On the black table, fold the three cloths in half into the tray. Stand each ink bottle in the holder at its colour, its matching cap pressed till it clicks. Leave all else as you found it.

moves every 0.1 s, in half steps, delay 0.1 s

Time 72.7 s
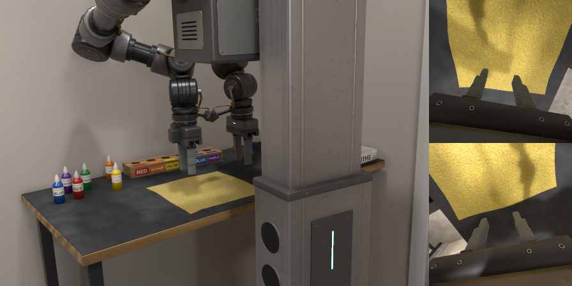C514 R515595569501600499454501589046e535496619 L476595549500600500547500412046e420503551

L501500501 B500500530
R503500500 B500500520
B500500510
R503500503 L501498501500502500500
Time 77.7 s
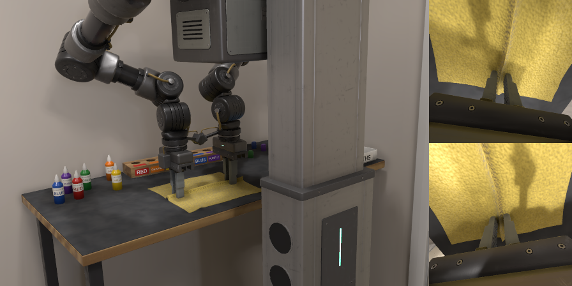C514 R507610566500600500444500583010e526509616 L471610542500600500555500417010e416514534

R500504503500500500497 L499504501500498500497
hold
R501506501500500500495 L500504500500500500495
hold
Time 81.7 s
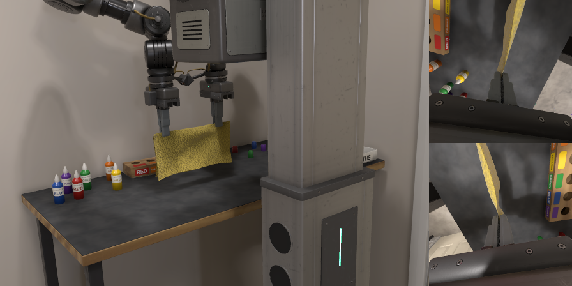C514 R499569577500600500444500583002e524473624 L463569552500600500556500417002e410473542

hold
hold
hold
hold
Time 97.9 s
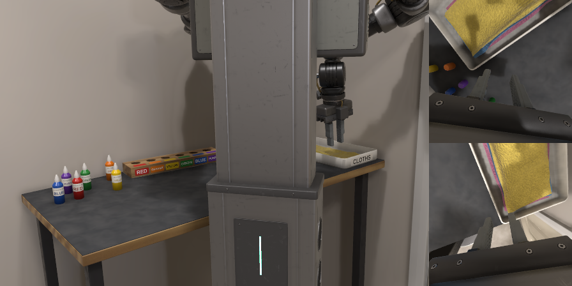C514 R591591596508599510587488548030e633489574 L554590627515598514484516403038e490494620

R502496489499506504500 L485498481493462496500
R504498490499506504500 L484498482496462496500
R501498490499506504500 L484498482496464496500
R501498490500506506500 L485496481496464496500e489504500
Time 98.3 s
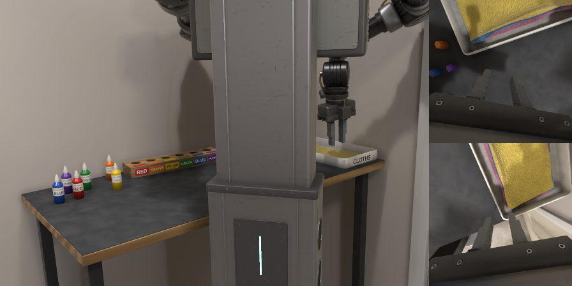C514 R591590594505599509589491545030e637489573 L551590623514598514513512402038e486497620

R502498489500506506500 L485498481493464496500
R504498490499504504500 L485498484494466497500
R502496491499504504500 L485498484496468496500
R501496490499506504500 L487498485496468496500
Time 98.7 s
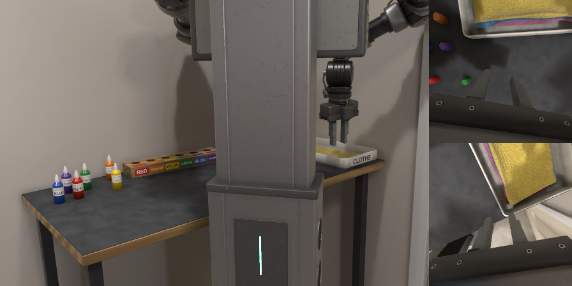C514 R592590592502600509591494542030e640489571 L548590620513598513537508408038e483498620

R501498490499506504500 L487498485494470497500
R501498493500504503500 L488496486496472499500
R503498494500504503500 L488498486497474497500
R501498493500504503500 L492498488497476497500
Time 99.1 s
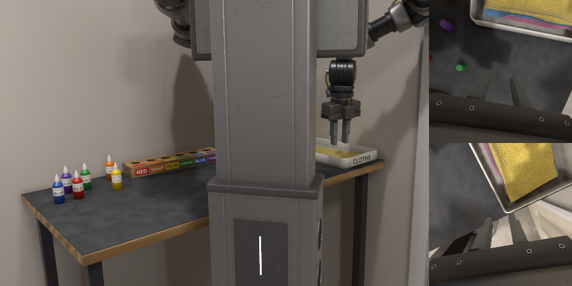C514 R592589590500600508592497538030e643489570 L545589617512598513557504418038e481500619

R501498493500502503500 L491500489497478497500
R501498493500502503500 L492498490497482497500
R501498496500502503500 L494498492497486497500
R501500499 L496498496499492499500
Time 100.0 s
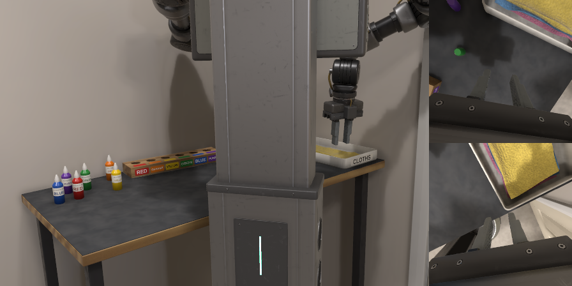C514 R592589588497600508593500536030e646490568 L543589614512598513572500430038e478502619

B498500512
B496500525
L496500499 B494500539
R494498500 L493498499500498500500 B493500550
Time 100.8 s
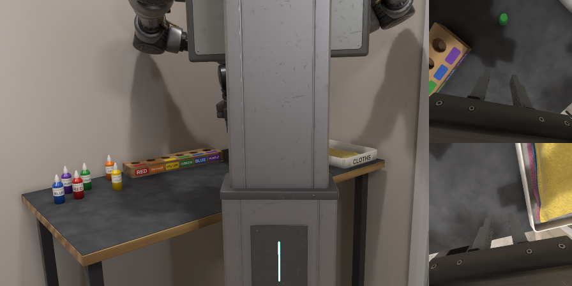C514 R566589595495600507582500557030e626490586 L512589608508599515587500450038e452502600

B489499574
B489499573
B490499567
B491499560
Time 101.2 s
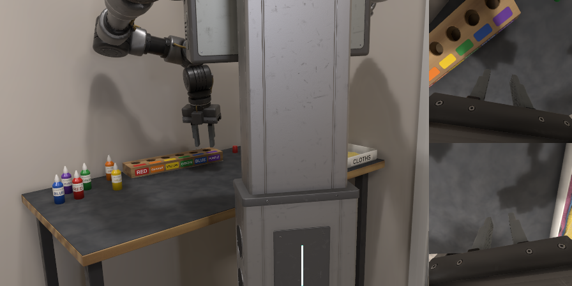C514 R541589595494600506567500574030e601490600 L485589596505598517596500471038e428502575

B493500552
L503500500 B495500540
B496500529
L503500503 B497500517
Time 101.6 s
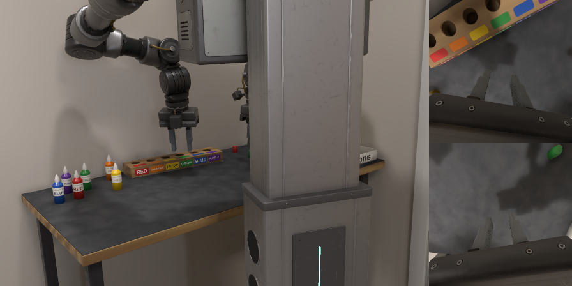C514 R525589593493600505556500583030e582490607 L470589585503598517599500485038e415502554

R504500501
hold
hold
L501500501
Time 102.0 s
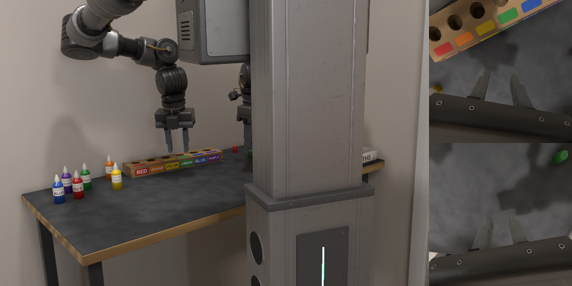C514 R524589592493600505554500584030e579490607 L469589584502598517599500487038e414502550

hold
hold
hold
hold
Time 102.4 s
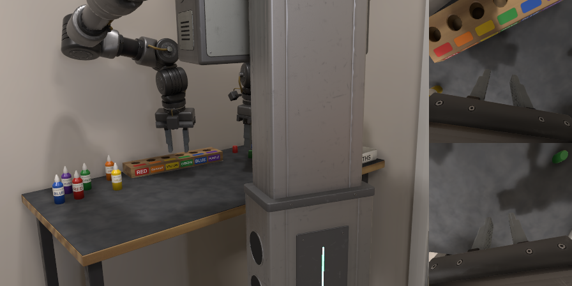C514 R524589592493600505554500584030e579490607 L469589584502598517599500487038e414502550

R500496500 L500496500
R500484500e500484500 L500484500e500484500
R500466500e500466500 L500466500e500466500
R500456500e500456500 L500456500e500456500
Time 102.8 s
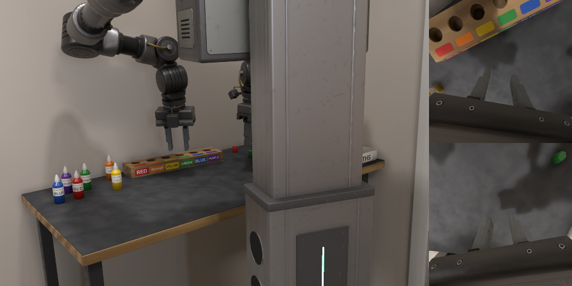C514 R524586593493600505555500584030e579488607 L469586584502599517599500487038e414501550

R501458499e500458500 L501458499e500458500
R501468499e500468500 L501468499e500468500
L500486500
hold
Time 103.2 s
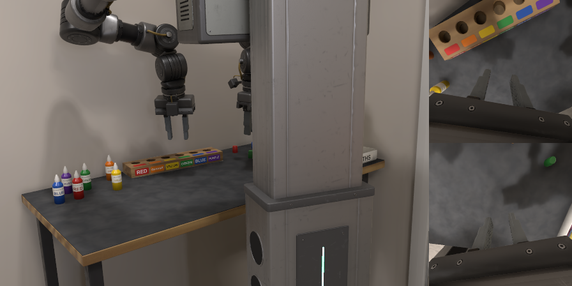C514 R524579592493600505554500584030e579480607 L469579584502598517599500487038e414492551

hold
hold
hold
L499498499
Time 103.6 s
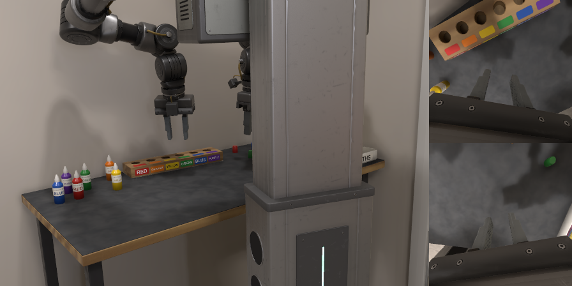C514 R524579592493600505554500584030e579480607 L469579584502599517599500487038e414492551

R504500501500502500500 L486498495500498500500
R509500505501506501500 L471500490501494499500
R513500507501510501500 L458500483503492500500
R516500506501512501500 L448500480503490500500
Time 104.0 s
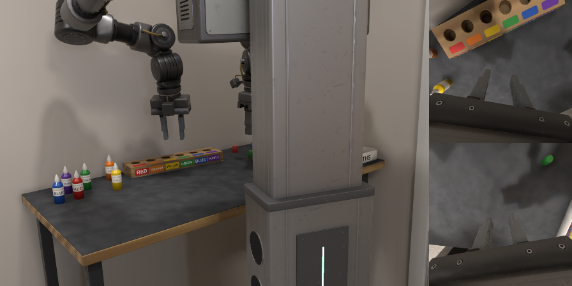C514 R525579593492600506557499582030e580480608 L465579583502598518599500489038e411492549

R520502508501514501500 L440500477503490500500
R524502509503516503500 L431500475503488500500
R526502510503516503500 L425502472506486500500e439488442
R527502512503518503500 L419502470506486500500e439490433
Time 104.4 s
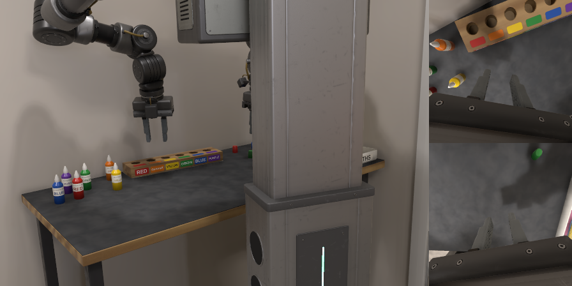C514 R530579595492599508565499576030e585481608 L452579578500598520600500497038e401492540

R529502513503520503500 L414500467506486500500e439490425
R529502513503520503500 L412500466506486500500e443492420
R530502514503520503500 L411502467507486501500e445490417
R533502514503520503500 L409504466507486501500e449490413
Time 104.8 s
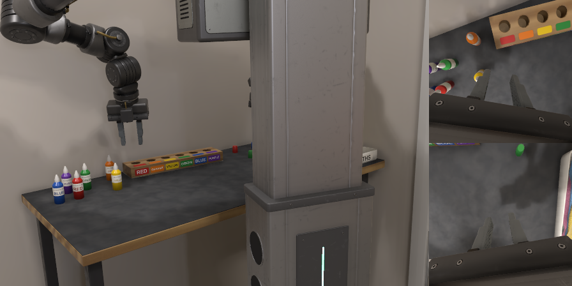C514 R536580598491599512575499566030e592481608 L434579571498597524600500508038e388489525

R532502513503520503500 L411502467507486501500e455488413
R532502513503520503500 L412502468507486501500e461484415
R530502511503520503500 L415504468507488501500e468486419
R529502513503520503500 L419506470507488501500e473486423
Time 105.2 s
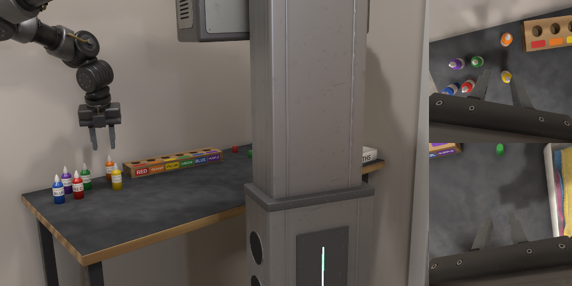C514 R542580600491598515584499554030e599481607 L415580565495596529598500518038e379487507

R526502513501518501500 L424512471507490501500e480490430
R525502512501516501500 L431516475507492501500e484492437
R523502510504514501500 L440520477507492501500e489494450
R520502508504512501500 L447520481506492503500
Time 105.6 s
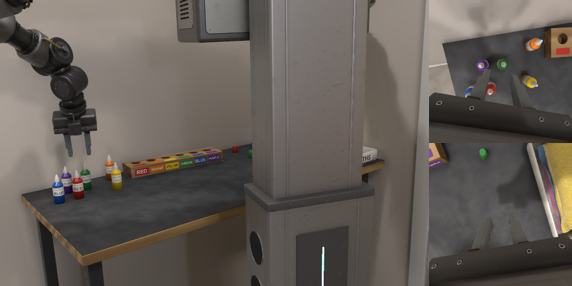C514 R548581603492598518590500543030e604482606 L400583559492594533597500524038e374485493

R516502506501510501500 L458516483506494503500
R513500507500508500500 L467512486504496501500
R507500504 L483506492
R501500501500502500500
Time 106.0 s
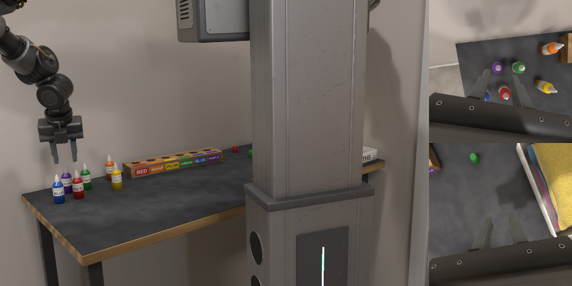C514 R551581604493598519593500537030e608482606 L391586556490593536596500528038e373484486

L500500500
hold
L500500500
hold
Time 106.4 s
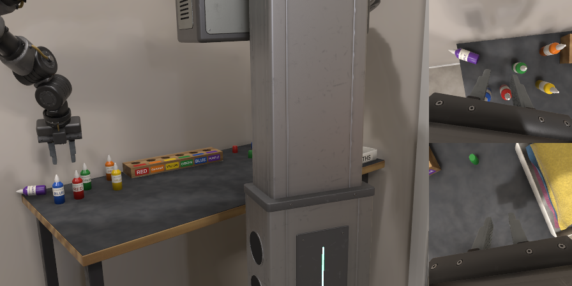C514 R551581604493598519593500536030e608482605 L391586556490593536596500528038e373484485

hold
L500496500500506500500
L500492500497510500500
L499490499497514500500
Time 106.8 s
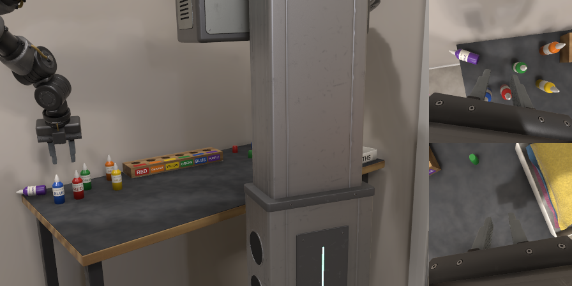C514 R551581604493598519593500536030e608482605 L391585556490593536597500526038e373484485

L500490497497516500500
L498490496497518500500
L499490499497518500500
L496490499496518502500
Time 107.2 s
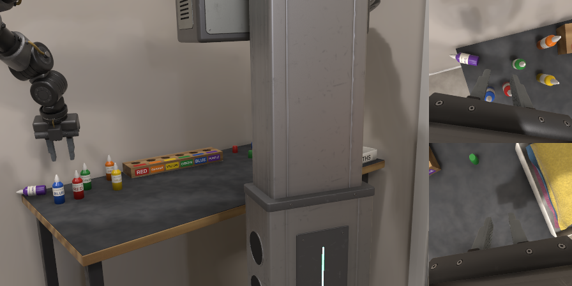C514 R551581604493598519593500536030e608482605 L391583555494594535599501514038e372482484

L496490499496520502500
L497492497494522500500
L497492497494524500500
L496492499494524500500
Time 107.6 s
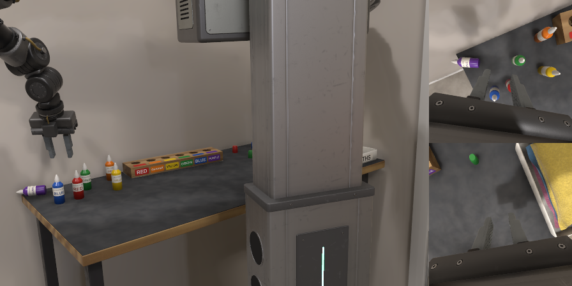C514 R551581604493598519593500536030e608482605 L390582555499595532600501499038e372481484

L496492499496524499500
L496492499496526499500
L494494497496526502500
L494496497496526502500
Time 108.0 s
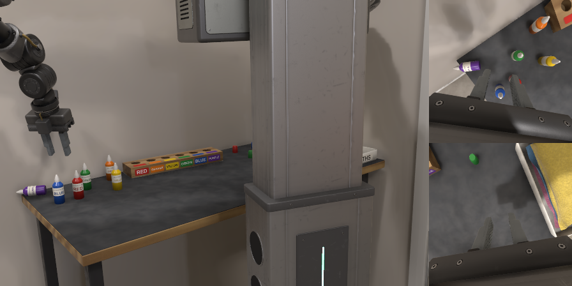C514 R551581604493598519593500536030e608482605 L389580555505596529598501481038e372479484

L496496496494528500500
L494496497494528500500
L494498497493526502500
L491500498493528507500
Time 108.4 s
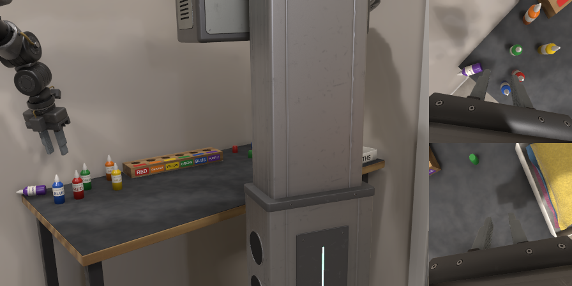C514 R551581604493598519593500536030e608482605 L388579554509597524592501462038e372478486

L489502498494528516500e501490523
L486502498492528520500e503492527
L486504501492528520500
L486506501492530520500
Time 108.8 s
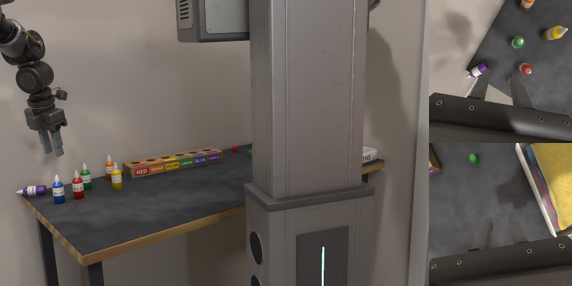C514 R551581604493598519593500536030e608482605 L385580553503598517582507444038e372477490

L486506501494530522500
L484506499494528522500
L486508501492526520500
L486510501492526520500
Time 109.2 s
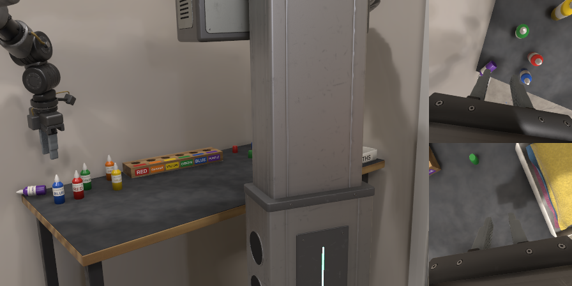C514 R551581604493598519593500536030e608482605 L382581554492599513567516427038e373478495

L485510502494526519500
L485510502494526519500
L486510501494524519500
L487512502495522517500
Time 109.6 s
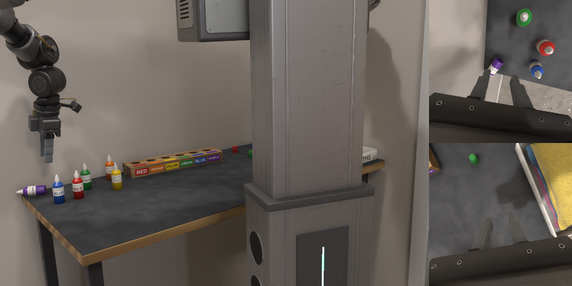C514 R551581604493598519593500536030e608482605 L379583554480597511550520415038e374479499

L486512503495522517500
L486512503495522514500
L489510503495520514500
L487510502495518514500
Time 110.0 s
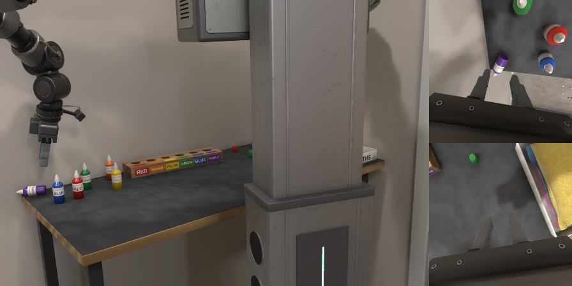C514 R551581604493598519593500536030e608482605 L376586555471595512533521408038e375480502

L487510502496516513500e505502515
L490510502498516511500
L494508503498514509500
L497506500497508506500
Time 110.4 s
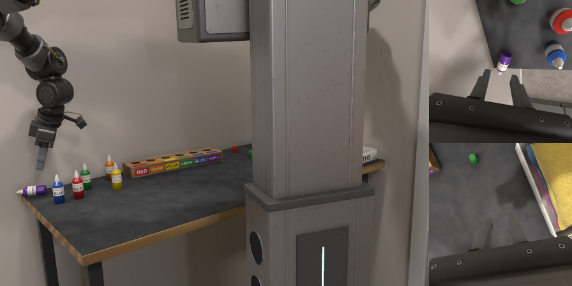C514 R551581604493598519593500536030e608482605 L374588555464592513520521404038e376481505

L497502500
hold
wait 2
L500502500
L499506501
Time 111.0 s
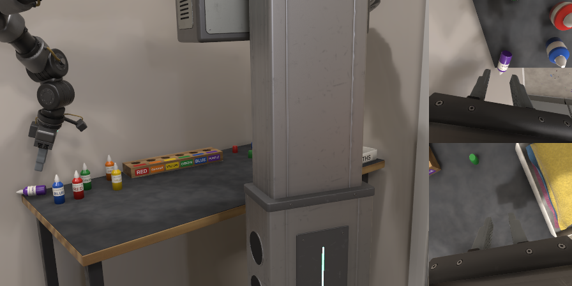C514 R551581604493598519593500536030e608482605 L373589555463592513517521404038e377482505

L497510500
L497512500
L497512500
L497510500
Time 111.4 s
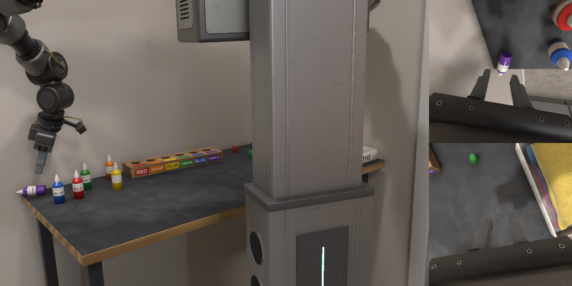C514 R551581604493598519593500536030e608482605 L373591555463592513518521404038e377483506

L497510500
L499510501
L499512501
L497512500
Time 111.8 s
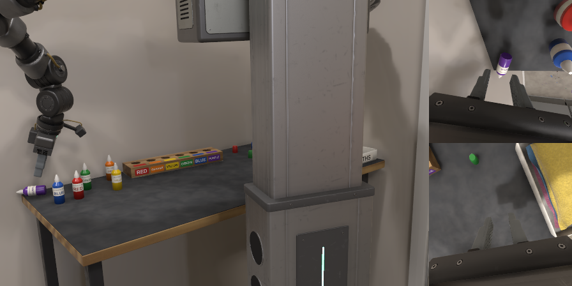C514 R551581604493598519593500536030e608482605 L372593556463592513517521404038e378484506

L497510500
L497510500
L497512500
L499512499
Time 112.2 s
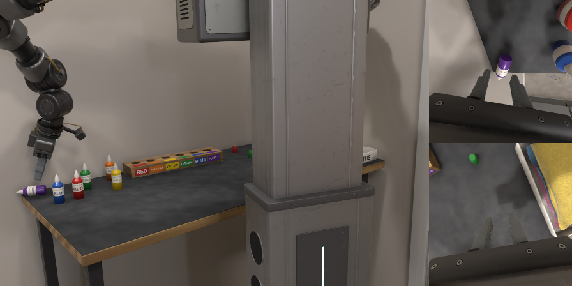C514 R551581604493598519593500536030e608482605 L371595556463592513518521404038e378486507

L500510500
L499510501
L497512500
L497512500
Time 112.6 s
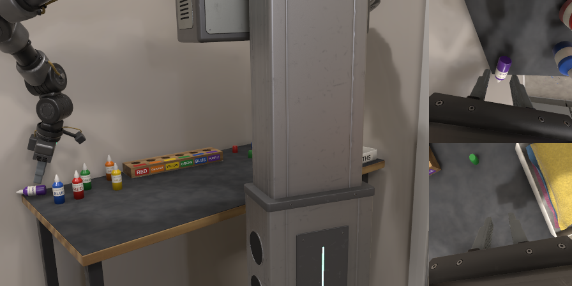C514 R551581604493598519593500536030e608482605 L371598556463592513518521404038e379487507

L499512501
L499512501
L500510500
L500510500
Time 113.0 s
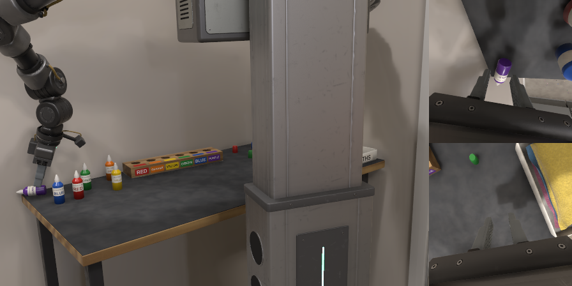C514 R551581604493598519593500536030e608482605 L371600556463592513518521404038e380489508

L499510501
L497512500
L497512500
L500512500
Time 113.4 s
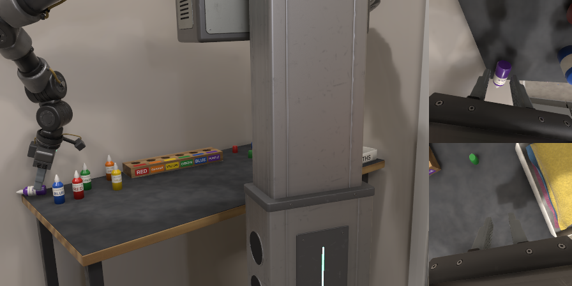C514 R551581604493598519593500536030e608482605 L370603556463592513518521404038e380490509

L500512500
L499512501
L499510501
L499510501
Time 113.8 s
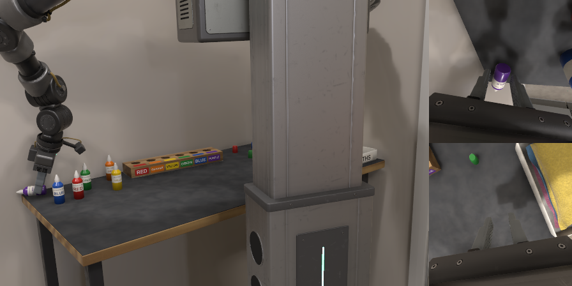C514 R551581604493598519593500536030e608482605 L370605556463592513518521404038e381492509

L500510500
hold
hold
L500500500
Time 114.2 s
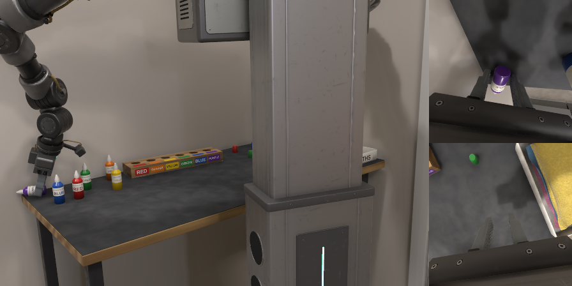C514 R551581604493598519593500536030e608482605 L370607556463592513518521404038e382494510

hold
hold
L500500500500500500496
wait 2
L501500499500500500496
hold
L500500500500500500496
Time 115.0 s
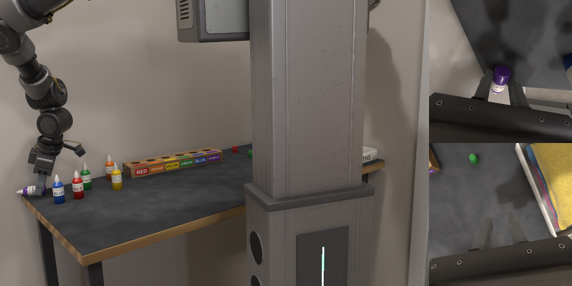C514 R551581604493598519593500536030e608482605 L370607556463592513517521404030e382494510

hold
L500500500500500500496
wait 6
L501490501
L501480501
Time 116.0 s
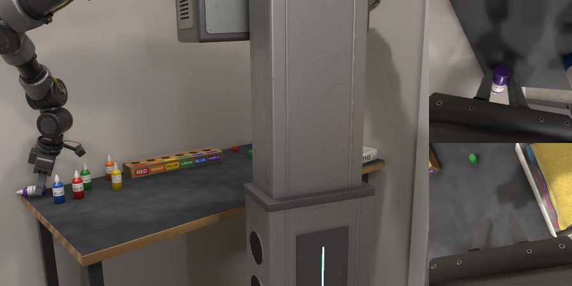C514 R551581604493598519593500536030e608482605 L370607556463592513518521404027e382494510

L500472500
L501472499e491478498
L503470500
L503470500
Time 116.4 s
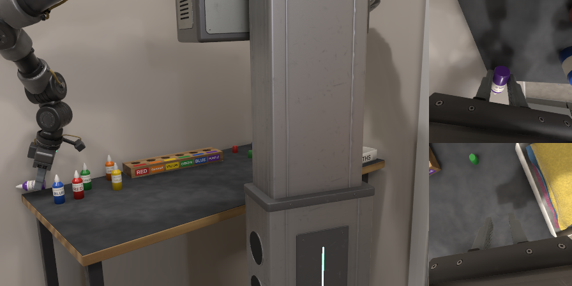C514 R551581604493598519593500536030e608482605 L370602557463592513517521404027e380490509

L501468499
L503468497
L504468498
L506466497
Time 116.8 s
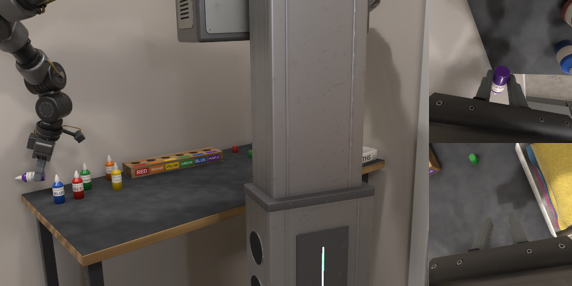C514 R551581604493598519593500536030e608482605 L371596556463592513517521404027e378486507

L507462495499498499500
L507460495498496496500
L510460492500494494500
L511460491500494494500
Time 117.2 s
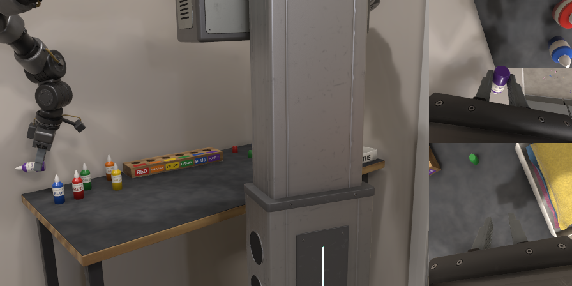C514 R551581604493598519593500536030e608482605 L372588555464593512519520404027e377482505

L514464488497496494500
L516466485497496494500
L520476481498492493500
L526484478498488493500
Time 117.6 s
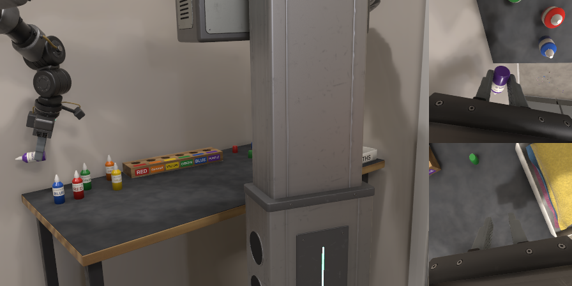C514 R551581604493598519593500536030e608482605 L375581553467594510523518404027e375478502

L540490469497484492500e497492497
L552492461497482489500e499492499
L562494453495480487500e500496500
L567494447495480487500
